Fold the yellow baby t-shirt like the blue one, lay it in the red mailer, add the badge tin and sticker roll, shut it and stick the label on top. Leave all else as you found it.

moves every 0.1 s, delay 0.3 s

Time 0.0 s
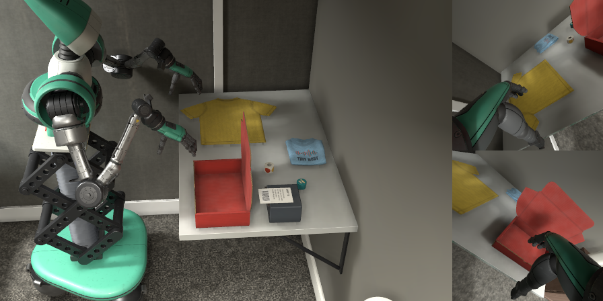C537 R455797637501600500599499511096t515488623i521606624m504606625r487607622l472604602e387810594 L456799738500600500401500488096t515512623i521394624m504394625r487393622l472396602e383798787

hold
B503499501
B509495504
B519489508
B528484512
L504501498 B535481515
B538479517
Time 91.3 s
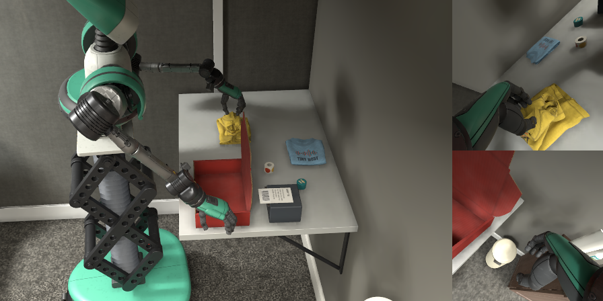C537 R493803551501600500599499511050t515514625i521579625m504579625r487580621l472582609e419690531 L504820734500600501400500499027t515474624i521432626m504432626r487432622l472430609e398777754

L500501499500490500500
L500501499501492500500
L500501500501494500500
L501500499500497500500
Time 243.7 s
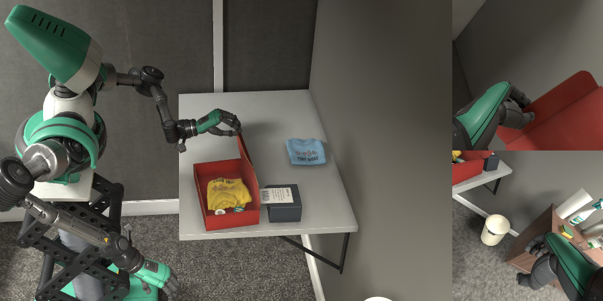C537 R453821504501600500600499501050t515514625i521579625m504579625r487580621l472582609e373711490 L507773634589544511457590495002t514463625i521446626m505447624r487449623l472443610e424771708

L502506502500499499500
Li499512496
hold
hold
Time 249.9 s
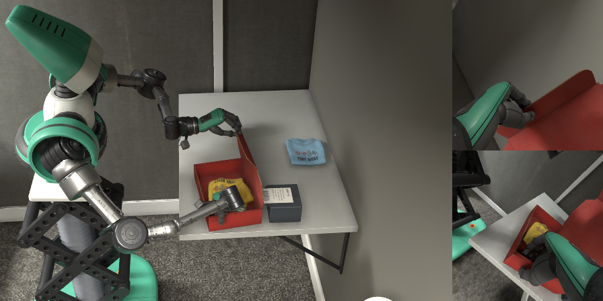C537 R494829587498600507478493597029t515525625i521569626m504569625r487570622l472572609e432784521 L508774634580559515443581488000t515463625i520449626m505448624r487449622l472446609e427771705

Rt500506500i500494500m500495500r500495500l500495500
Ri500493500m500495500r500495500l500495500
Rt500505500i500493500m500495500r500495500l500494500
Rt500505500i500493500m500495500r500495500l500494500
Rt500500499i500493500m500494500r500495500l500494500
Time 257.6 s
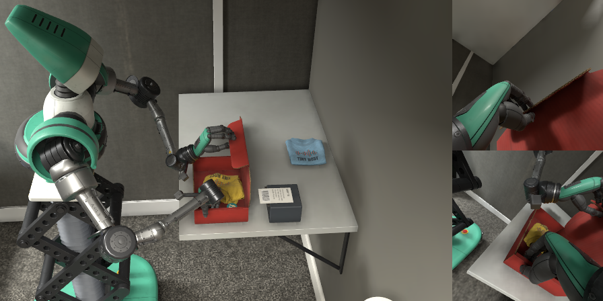C537 R482829595499600507490493599005t514531624i520551625m504552624r487550622l472551609e424787515 L504787640599503510498600500012t515466624i521438627m504439625r486441623l472444609e420781706

L500500500499500501500i501500501m500490500r502488497l501493500
Lm499501501r501493499l501496500
L500500500i500503501m499507501r499502501l501497500
Rl501499500 Li500503500r499506502
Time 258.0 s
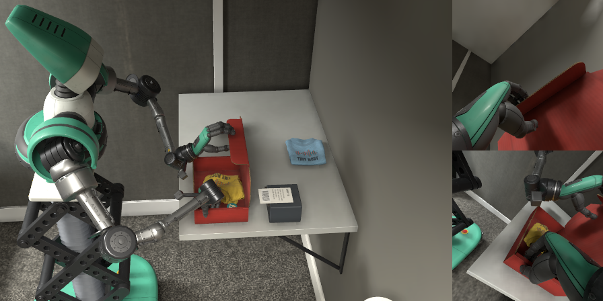C537 R482829595499600507490493599005t514531624i520551625m504552624r487550622l472551610e424787515 L503787640599505510495600500048t515482624i520419624m505420624r488422621l472423609e420780707

Lr499506502l500501500
Rt502519494i500490496 Li500503500m500503500l499502500
Rt501509498i500496499m500499500r500498499 L499500500i499503500l499502500
Rt500499500i500501500m500501500r500501500l500501500 L496498499m501503500r500502500
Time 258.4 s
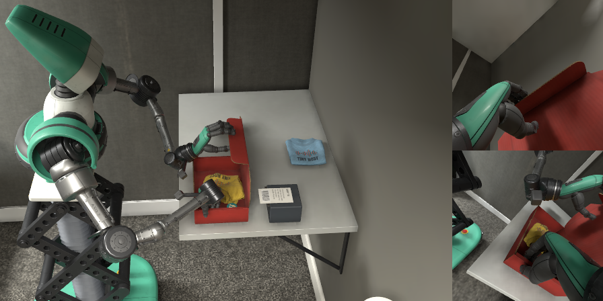C537 R482829595499600507490493599005t514531624i520551625m504552624r487550622l472551610e424787515 L503787640599505510495600499048t515484624i521421626m504421626r488420621l473418609e420780707

Rm500501500r500501500l499502500 L493496499i500503499m501503499r500502500l500501500
Rt500499500i500502500m500502500r500502500l500502500 L491495499
Rt500498500i500502500m500503500r500502500l500503500 L488495500
Rt500496500i499504500m500504500r500504500l500504500 L486496500499501501500r500499500
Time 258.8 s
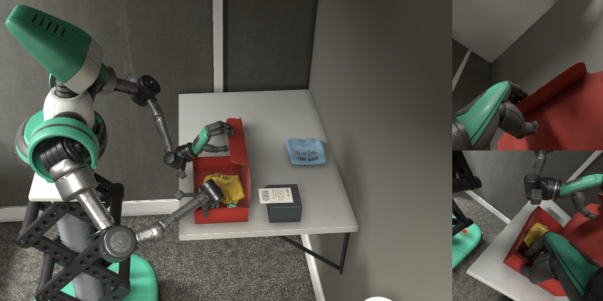C537 R482829595499600507490493599007t515530624i520552626m504552624r487551623l472551610e424787515 L502786640599506510495600499046t515484624i521423626m504423626r488422622l472420609e420780707

R500497500t500492500i500516501m500512501r500514500l500512500 L482498503498501503500m500499500r500499500
R500493500t500489500i500519500m500514501r500519500l500516500 L479498508496501504500
R500488500t501494500i501513500m500513501r501514499 L481498512495502505500i500499500m499499500
R500485500500501500500t501499500i501505499r500508499l501509499 L487498515495503506500e488491518
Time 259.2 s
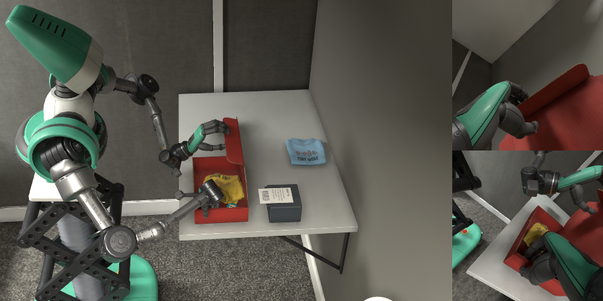C537 R482829595499600507490493599012t514528624i520554626m504555624r487554622l472555610e424787515 L498784640599506510494600499044t515484624i521425625m505424625r488423622l472421609e418779709

R501480499502504501500t500502500m500504500l500506499 L493499517494503507500e489488518
R502477496503507503500t500502500r500501500 L497499518492503508500
R503477494504509505500l500502500 L498498519492504508500
R504480492505510505500 L498499519492504509500
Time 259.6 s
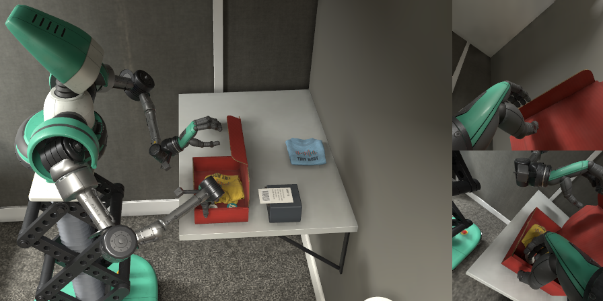C537 R482824595499600507491493599037t515520624i521572626m504571625r487573622l473572609e425785514 L490784644599515506485599492045t515484624i521424625m504423625r488422622l472421609e412776718

R505483492506512506500 L498499520492503509500
R506485491506514506500 L498499520492503509500
R507487490506514507500 L498499520492504508500
R507488490507514507500 L499499520492504508500
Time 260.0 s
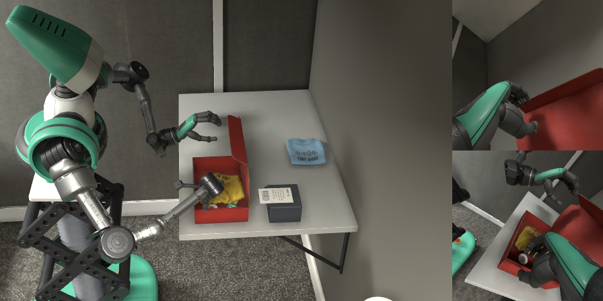C537 R483816593495599513503487599036t515521624i521572625m504572625r488573622l473575609e424784511 L489784651597525499475595483045t515484624i521424625m504423625r488422622l472421609e407772723

R508489490507515507500 L499499520492504509500
R508490490506515506500 L498499520492504509500
R508491489506514506500 L498499520492503509500
R507492490506514506500 L499500519492503509500
